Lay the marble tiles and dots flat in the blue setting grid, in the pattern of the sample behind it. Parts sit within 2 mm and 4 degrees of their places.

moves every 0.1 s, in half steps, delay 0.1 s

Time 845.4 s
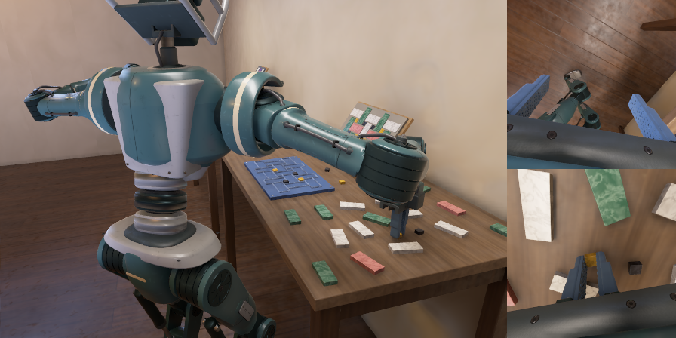C521 R585619447500600502577498564015e550550379 L393586572499600500586501551110e334549530

R497476503
R484466521500504500500
R470464543500508500500e520506517
R454472567500508500500
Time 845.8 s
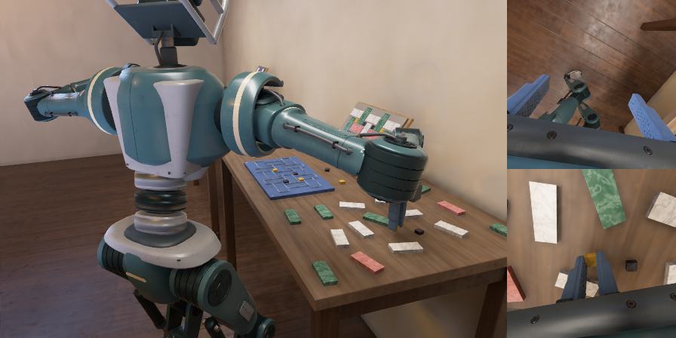C521 R581612451500600502578498562015e552550381 L393586571499600500586501551110e334549530

R442482584500510500500
R435490591500510500500
R433496595501512501500
R435498594501512501500
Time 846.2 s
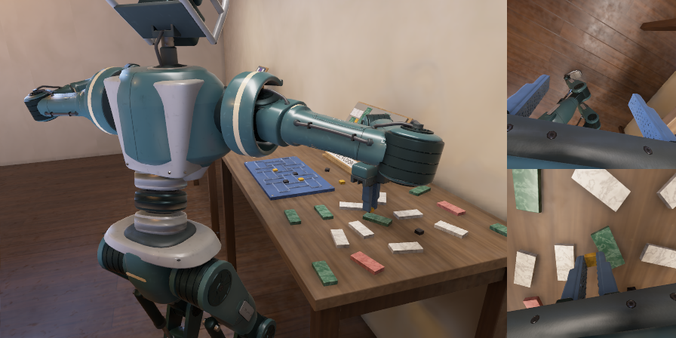C521 R568610469500600502583499556015e565546393 L393586572499600500586501551110e334549530

R433500592501512501500
R433500592503510500500
R432500594503512500500
R432500594501512501500e539468632
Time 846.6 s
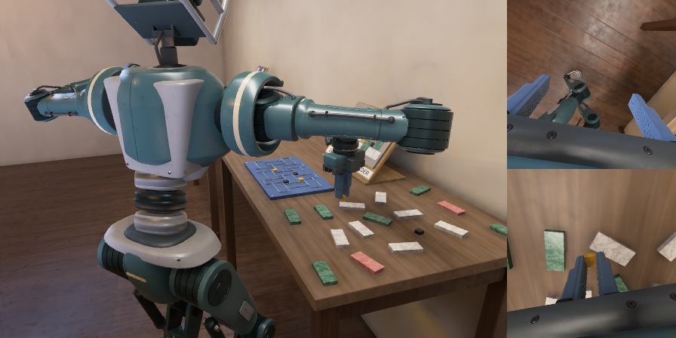C521 R554610488500600502587499549015e578541417 L393586571499600500586501551110e334549530

R433500592500512500500
R436498592500512500500
R435500591501510501500
R433498592501510501500
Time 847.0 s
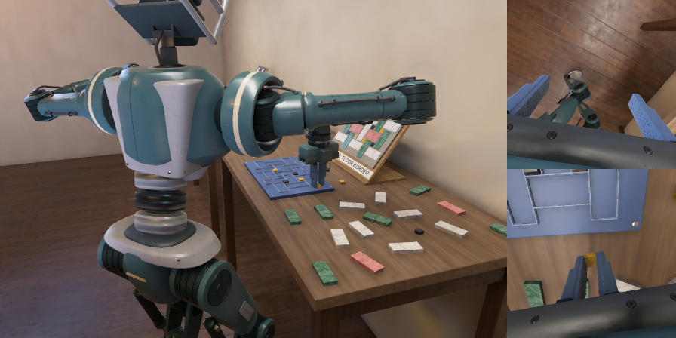C521 R541609507500600501591500542015e581536446 L393586572499600500586501551110e334549530

R432500591501510501500e475488627
R432500591501512501500
R435502588501512499500
R439504581500510500500
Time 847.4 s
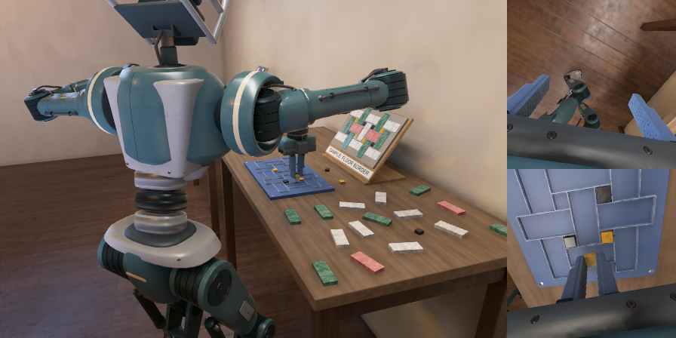C521 R527609526500600500594500534015e575535472 L393586572499600500586501551110e334549530

R446506571501510501500
R464508549501508501500
R480506528500506500500
R491504514
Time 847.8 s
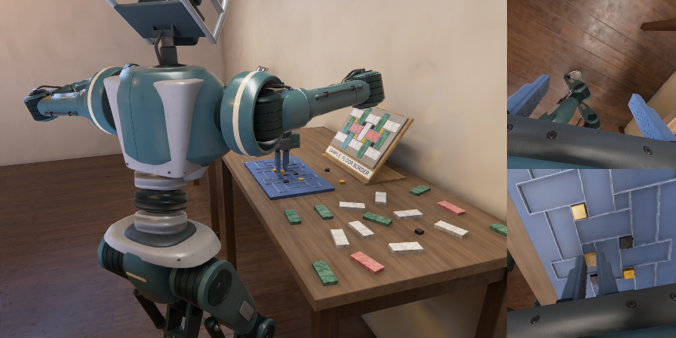C521 R518611537500600500596500528015e568536484 L393586572499600500586501551110e334549530

hold
R500500500503500500500
hold
R501500499500500500500
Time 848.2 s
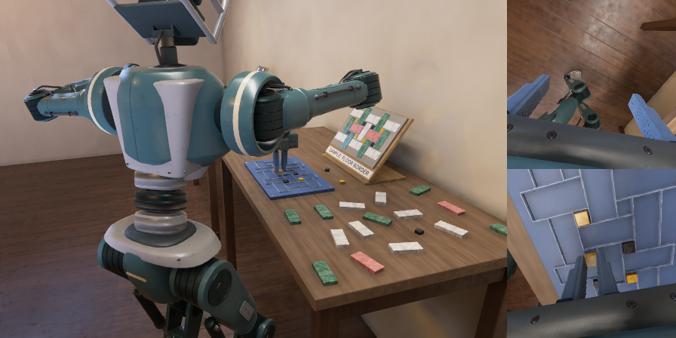C521 R518611538500600501596500528015e568537484 L393586571499600500586501551110e334549530

hold
R500508500
R500514500
R501516499
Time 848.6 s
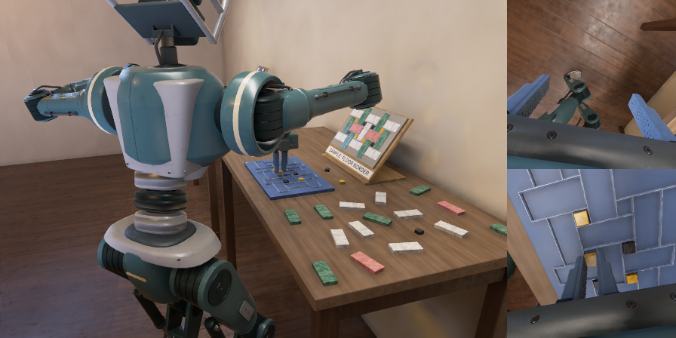C521 R518612538499600501596500528015e568537485 L393586572499600500586501551110e334549530

R501514499
R500510500
R500506500
R500504500
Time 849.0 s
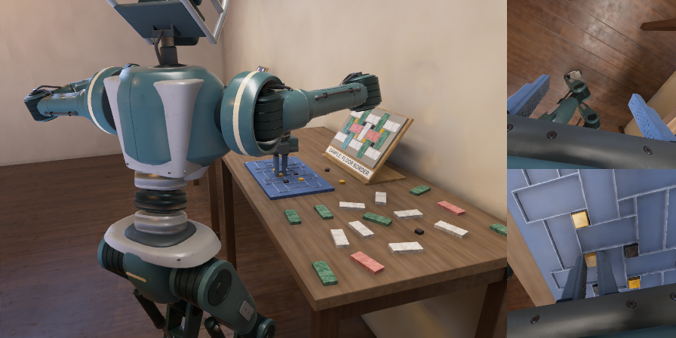C521 R518615538500600501596500528015e568539485 L393586572499600500586501551110e334549530

R500502500500500500510
R500500500500500500508
hold
hold
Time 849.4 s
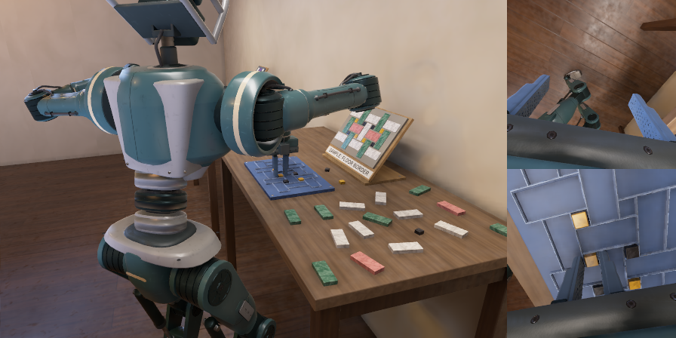C521 R518615538500600501596500528023e568539485 L393586572499600500586501551110e334549530

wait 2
R500490500
R503480497500500500504
R516478482500498500500
R535480464500496500500
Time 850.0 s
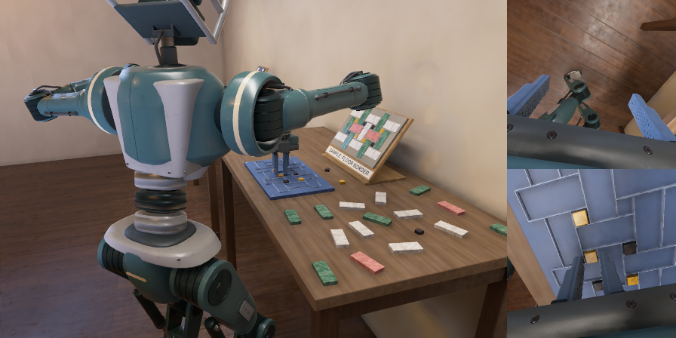C521 R519612536500600501596500528027e569537483 L393586572499600500586501551110e334549530

R555484444500496500500e538482430
R568490429500494500500
R575494422500494500500
R575498422499494499500
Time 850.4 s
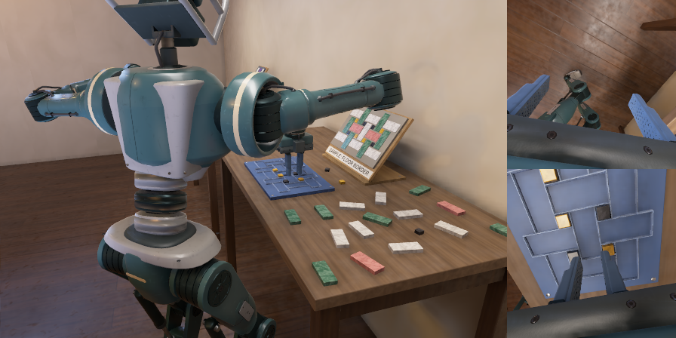C521 R533609523499600501595500532027e577535465 L393586572499600500586501551110e334550530

R573500421499494499500
R573500421499494499500
R575500419499494499500e509504383
R573500421500494500500
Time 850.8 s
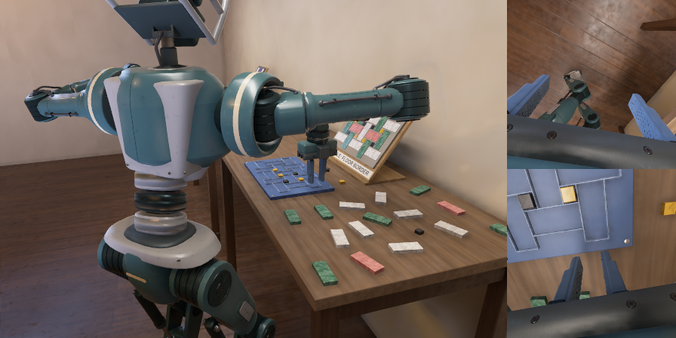C521 R548609506500600501593500536027e581537440 L393586572499600500586501551110e334549530

R573500421500494500500
R573502421497494500500
R573500421497494500500
R575500422499494499500
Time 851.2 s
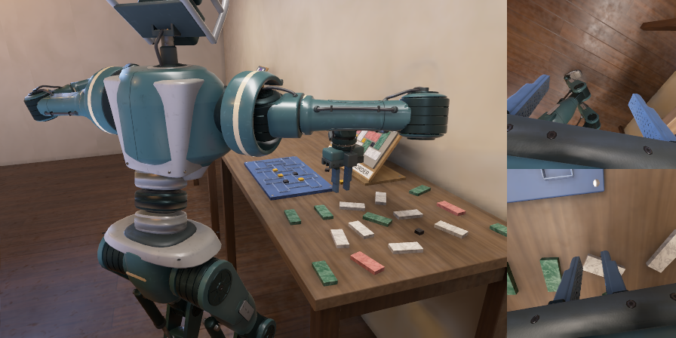C521 R563609490499600501591500540027e577540416 L393586572499600500586501551110e334549530

R575500419
R572500419500494500500
R572500419500494500500e453528426
R572500422500494500500e457524438
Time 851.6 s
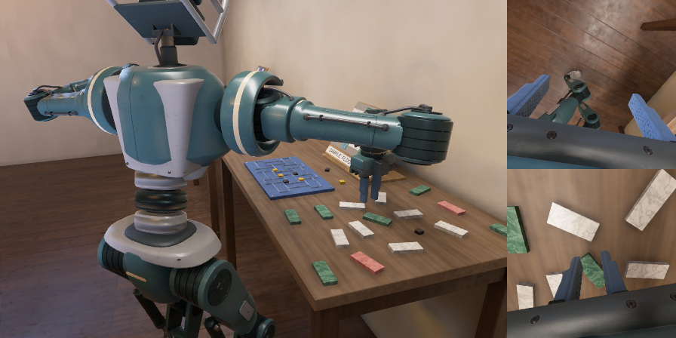C521 R579609473500600502590499544027e568545397 L393586571499600500586501551110e334549530

R572504422499494501500e461524451
R572508422497494500500
R566512428499494499500
R556514437500494500500
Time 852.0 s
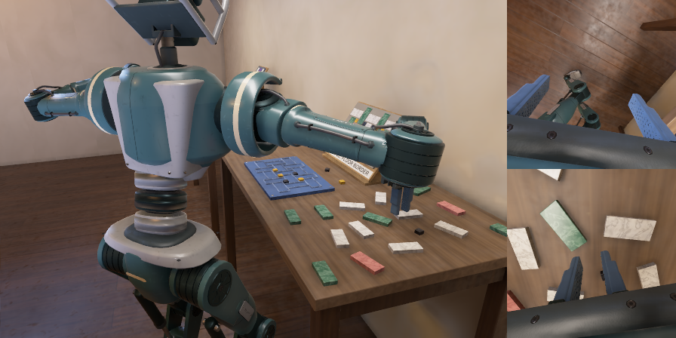C521 R594611457500600502588499548027e560549388 L393586572499600500586501551110e334549530

R539514457500494500500
R524514474
R511510489
hold
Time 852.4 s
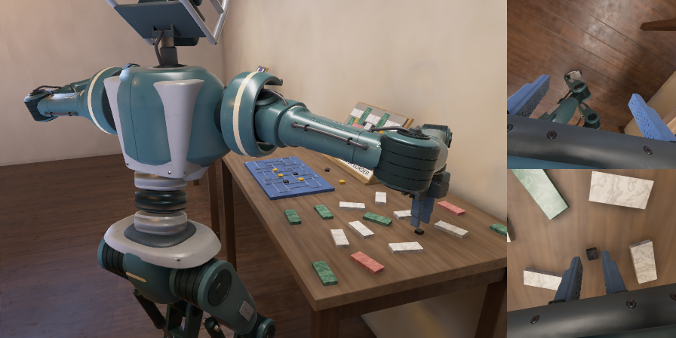C521 R600614450500600502587499550027e559549387 L393586572499600500586501551110e334549530

hold
hold
R499508501
R499518501
R500520500
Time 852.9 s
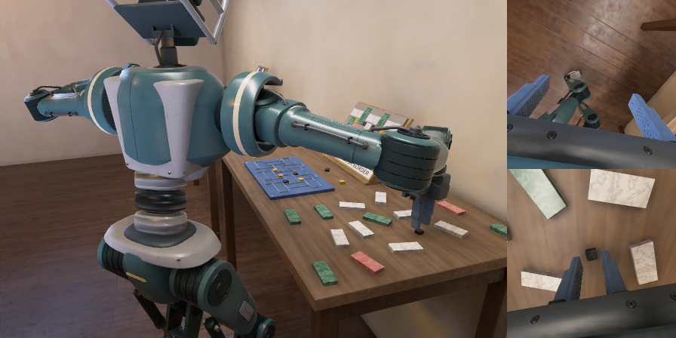C521 R600616450500600502587499550027e559549387 L393586572499600500586501551110e334549530

R500516500
R500512500
R500508500
hold
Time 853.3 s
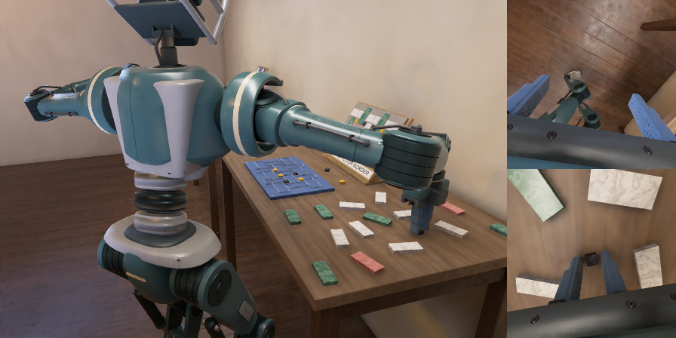C521 R600618451500600502587499550027e559548387 L393586572499600500586501551110e334549530

hold
R500500500500498500473
hold
hold
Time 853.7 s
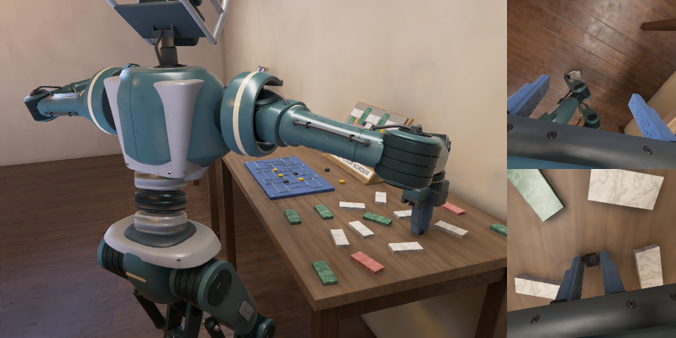C521 R600618451500600502586499551016e559548387 L393586572499600500586501551110e334549530

hold
hold
hold
R500490500e494506494
R497478503e494506494
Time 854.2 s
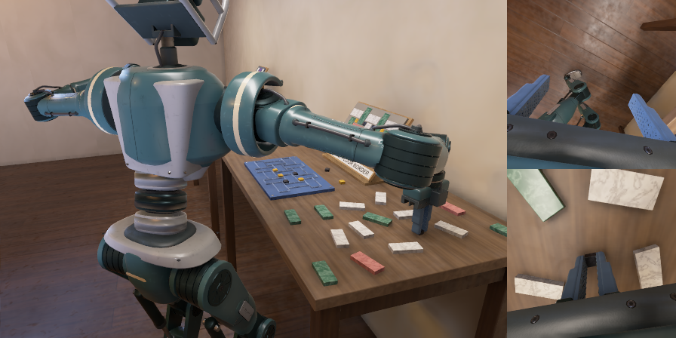C521 R600618451500600502586499551015e559549387 L393586572499600500586501551110e334549530

R485468522500502500500e503504503
R471464545500504500500
R454470570499506499500
R442480587500506500500
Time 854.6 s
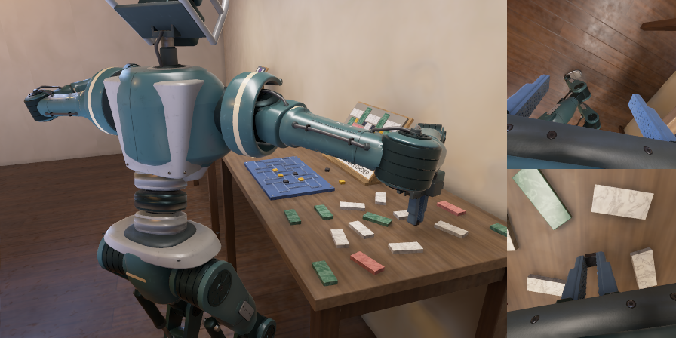C521 R595612457500600502587499549015e562548390 L393586571499600500586501551110e334550530

R436490595500506500500
R436496595500506500500
R433498595500506500500
R435500597503506500500
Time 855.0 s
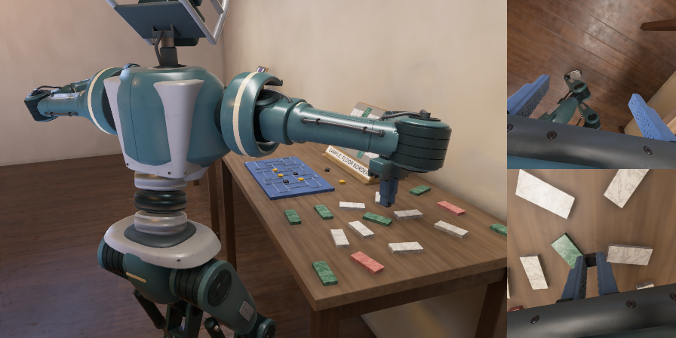C521 R582609476500600501589499545015e572544404 L393586572499600500586501551110e334550530

R435500597503506500500
R436500595501506501500e535474602
R435500594501506501500e528470607
R436500595501506501500
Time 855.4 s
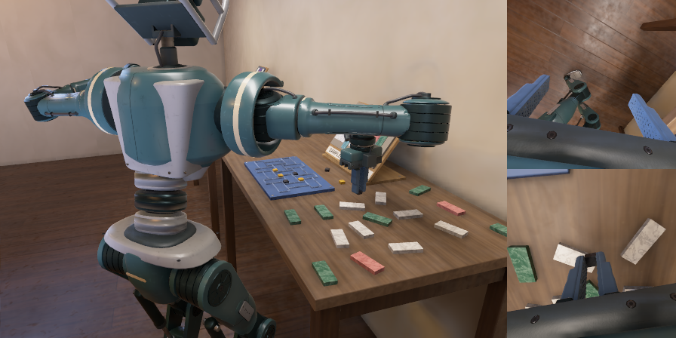C521 R568609496500600501591500541015e580538425 L393586572499600500586501551110e334549530

R433500595500506500500
R433498595500506500500
R433500595503506500500
R435500594503506500500e483486611
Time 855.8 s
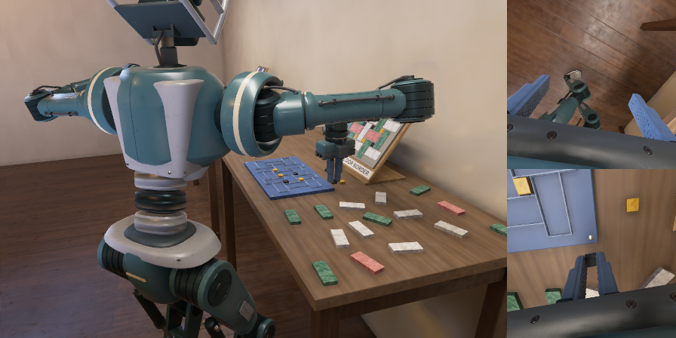C521 R554609516500600501593500537015e581535451 L393586572499600500586501551110e334549530

R436500592501506501500
R435498594500506500500
R433500595500506500500
R435502591501506501500
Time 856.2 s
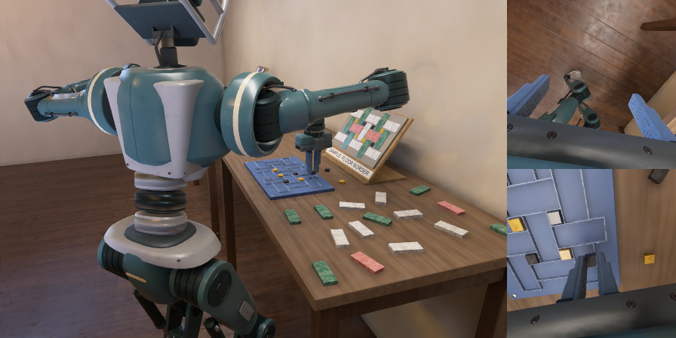C521 R541609535500600501595500533015e574534474 L393586572499600500586501551110e334550530

R439504584501506501500
R448508573500506500500
R464508552
R481506529503502500500
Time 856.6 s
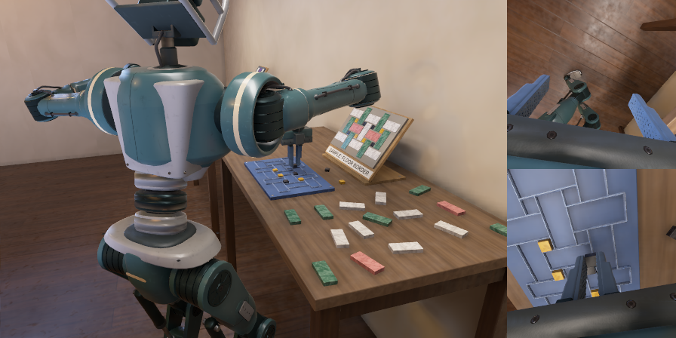C521 R529610552500600500596500528015e564537490 L393586572499600500586501551110e334550530

R493502513503502500500
hold
hold
hold
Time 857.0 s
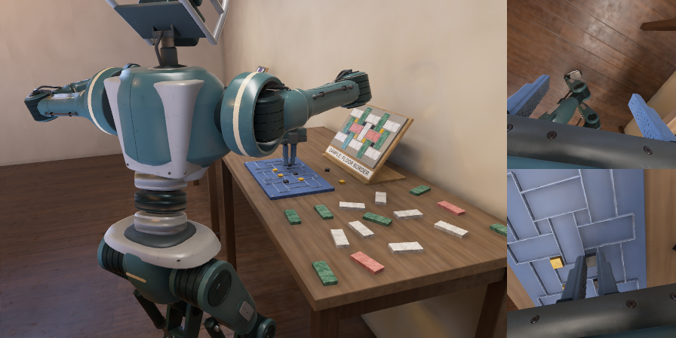C521 R527611555500600501596500528015e563537491 L393586572499600500586501551110e334550530

hold
hold
R501500499
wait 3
R500508500
R500514500499500501500
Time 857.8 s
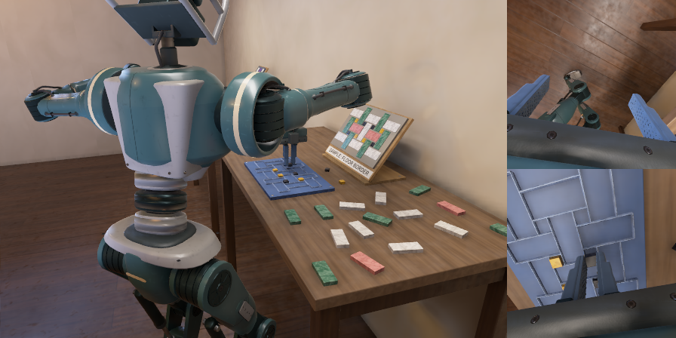C521 R528611555500600501596500528015e563537491 L393586572499600500586501551110e334550530

R500518500
R500514500
R500512500
hold
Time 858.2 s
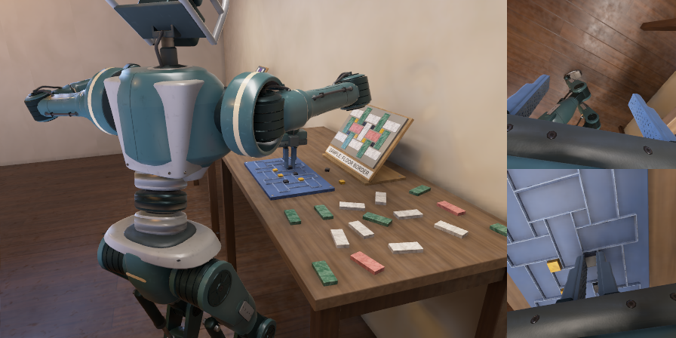C521 R528614555499600501596501528015e563539491 L393586572499600500586501551110e334550530

R500504500
R500502500500500500510
R500500500500500500508
hold
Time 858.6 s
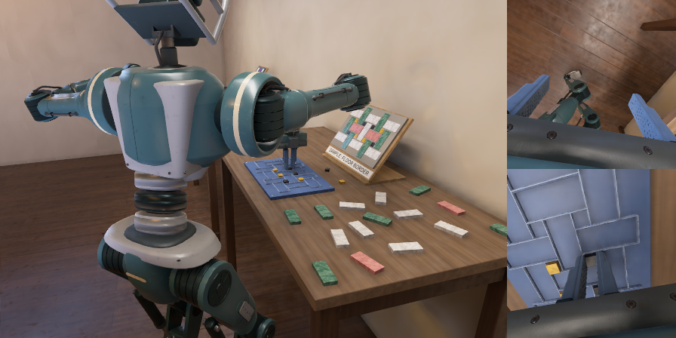C521 R528615555499600501596501528022e563540491 L393586572499600500586501551110e334550530

hold
R500500500
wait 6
R499490501
R501480499500500500504
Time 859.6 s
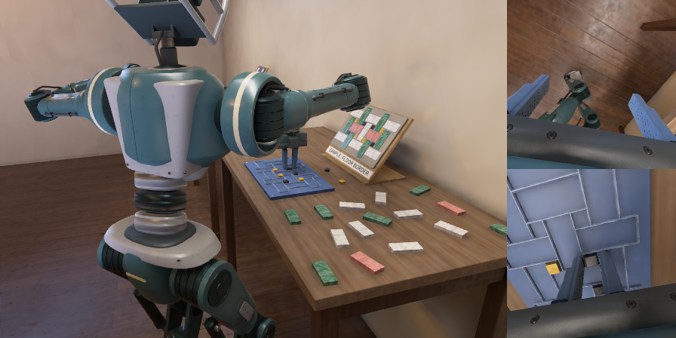C521 R527614555499600501596501528023e563539491 L393586572499600500586501551110e334550530

R519476488
R540480475e525482468
R564486463e536480448
R580490453500502500500e541488438
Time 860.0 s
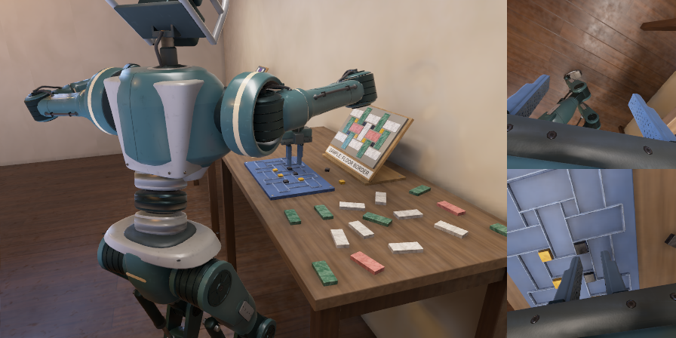C521 R535610550499600501596500528027e568536485 L393586572499600500586501551110e334550530

R587494446
R586498445
R587502446
R586506448
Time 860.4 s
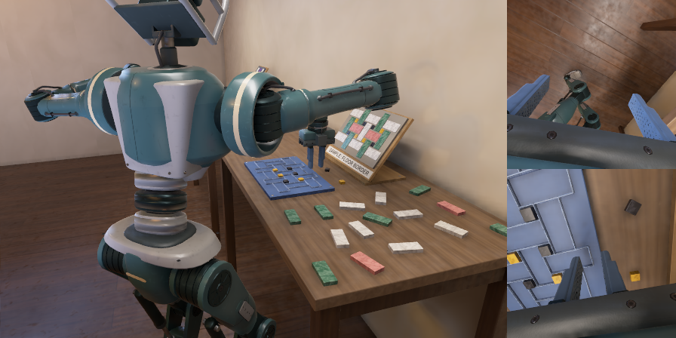C521 R553609539499600501596501527027e576536469 L393586572499600500586501551110e334550530

R579512452499502499500
R567516457
R547516471500502500500
R529514483
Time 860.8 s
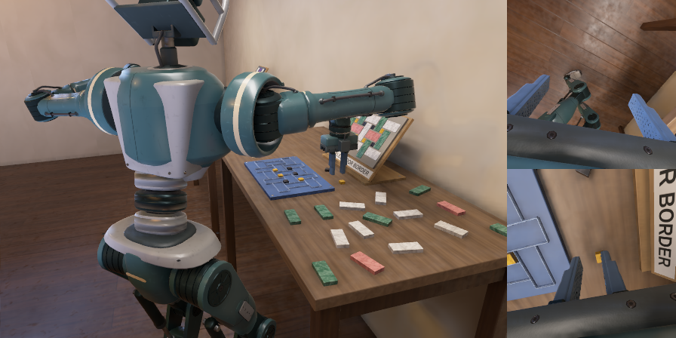C521 R567612530499600501597500526027e579537458 L393586571499600500586501551110e334550530

R513508493
hold
R500500500
hold
R500502500
R500510500
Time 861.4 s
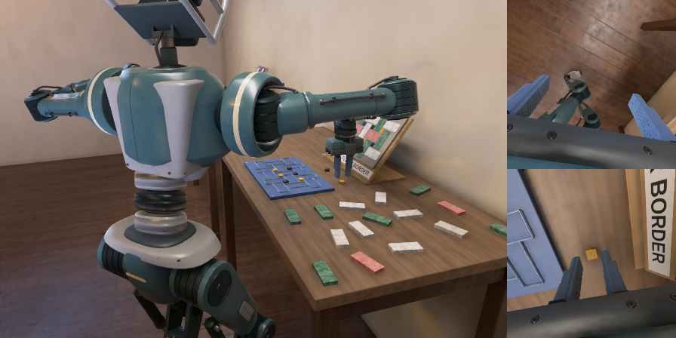C521 R569613529499600501597500525027e580538457 L393586572499600500586501551110e334550530

R500518500
R500520500
R499518501
R499512501
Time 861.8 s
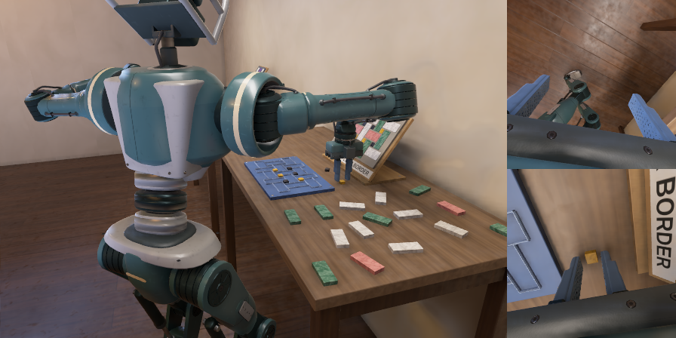C521 R569617530499600501597500525027e580540458 L393586572499600500586501551110e334550530

R500508500
hold
hold
R500500500500500500473
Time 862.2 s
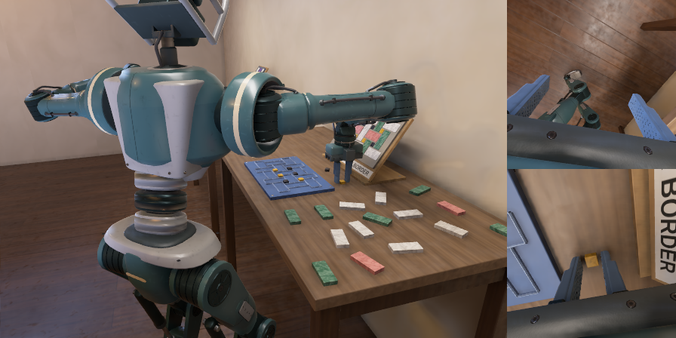C521 R569618530499600501597500525027e580540458 L393586572499600500586501551110e334550530

hold
hold
hold
hold
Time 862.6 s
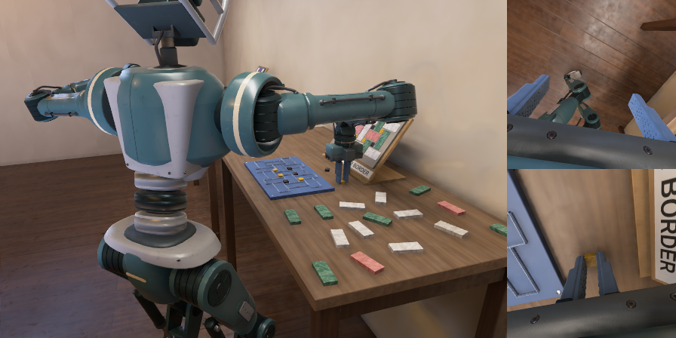C521 R569618530499600501597500525015e580540458 L393586572499600500586501551110e334550530

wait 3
R500490500e500488497
R497476503
R481466515
R463464531
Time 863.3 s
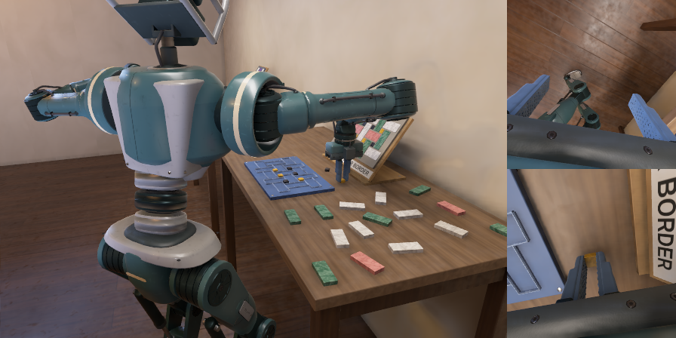C521 R568615530499600501597500525015e579538459 L393586572499600500586501551110e334549530

R444470549
R431480561
R423490567500498500500
R423496567
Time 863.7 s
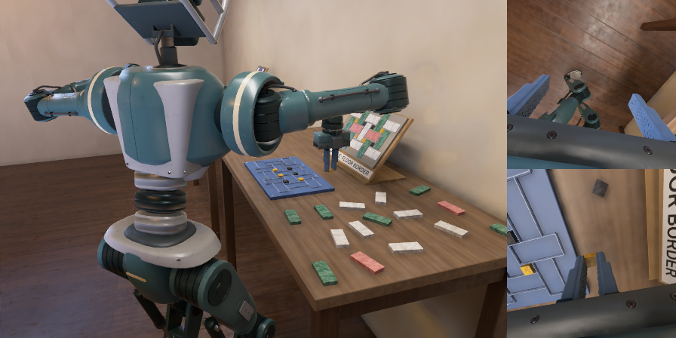C521 R556609541499600501597500526015e575536472 L393586571499600500586501551110e334549530

R423498564e459496576
R423500564
R421500565501498499500
R424502565
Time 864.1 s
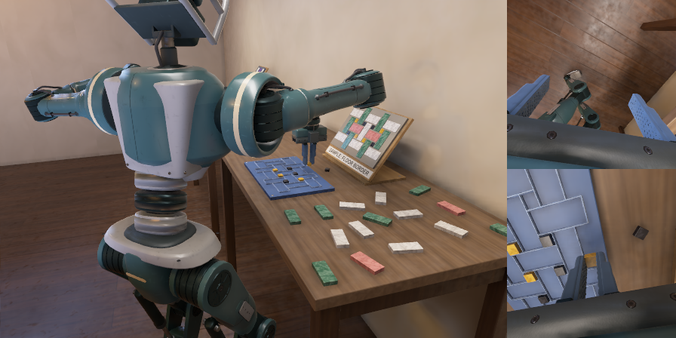C521 R540609554500600501596500526015e565536488 L393586571499600500586501551110e334550530

R430506560
R438508551
R457508536501498501500
R476506521
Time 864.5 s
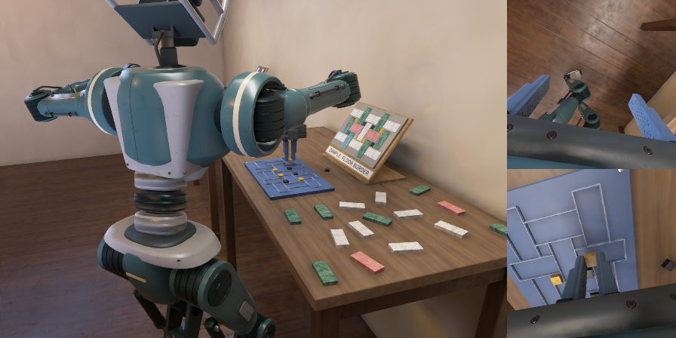C521 R526610566500600501596500527015e555539500 L393586572499600500586501551110e334550530

R491504508
hold
R500500500
hold
R500502500
R500508500
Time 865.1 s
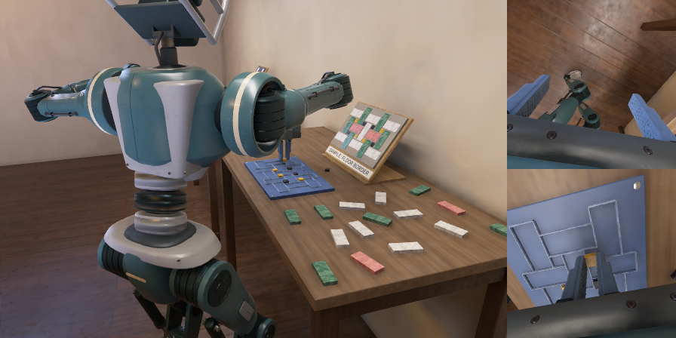C521 R524611568500600501596500528015e554539500 L393586572499600500586501551110e334550530

R500514500
R500516500
R500514500
R499510499
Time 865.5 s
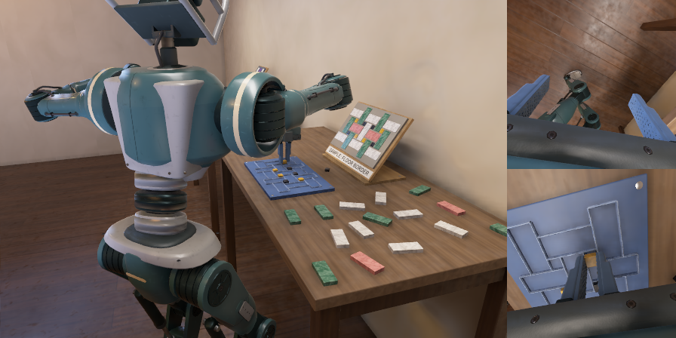C521 R524613568500600501596500528015e553541501 L393586572499600500586501551110e334550530

R499506499
R500504500
R500502500500502500510
R500500500500502500508
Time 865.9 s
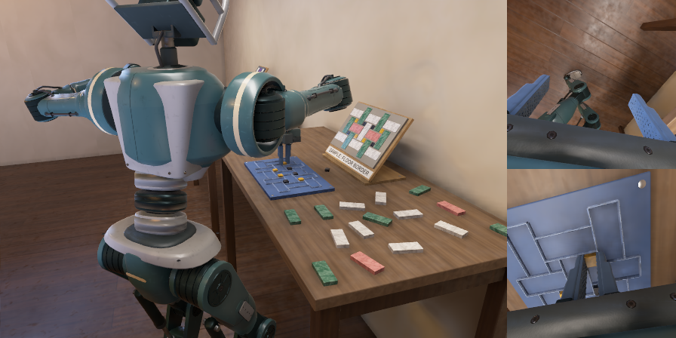C521 R524615568500600501596500528016e553541501 L393586572499600500586501551110e334550530

R500500500500500500500
hold
hold
hold
R499488501
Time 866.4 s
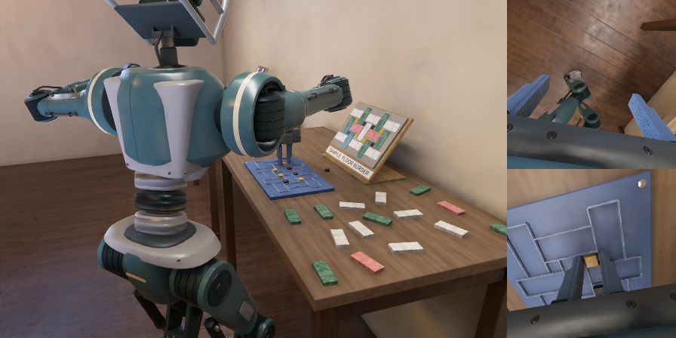C521 R524615568500600501596500528023e553541501 L393586572499600500586501551110e334550530

R503478500500502500504
R518476496500510500500
R538482491500520500500
R560484487500528500500
